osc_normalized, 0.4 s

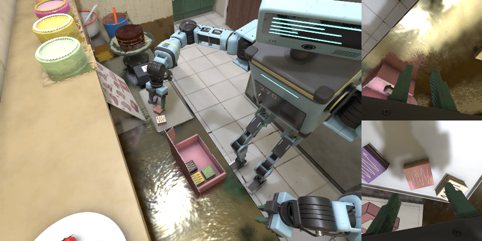R 501 -433 899, 19 7 -98, -34 94 0, 71. L 508 274 970, 16 -34 -93, 90 43 0, 30. Base. Camera 773 259 1682, -31 -52 -79, -82 57 -6

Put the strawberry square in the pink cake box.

[-0.026, -0.010, -0.170, 0.012, 0.007, 0.028, -0.28, 0.000, 0.000, 0.000, 0.000, 0.000, 0.000, 0.46, 0.000, 0.000, 0.000]
